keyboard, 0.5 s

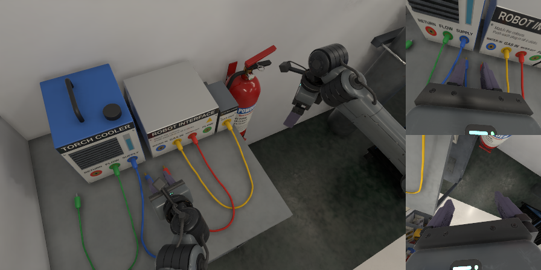R 324 624 470, -3 100 -1, 46 2 89, 94. L -84 680 252, -43 55 72, 86 0 52, 36. Base. Camera 774, 5 86 51, 100 -6 0

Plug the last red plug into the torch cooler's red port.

L> d49 f3 s3 q2
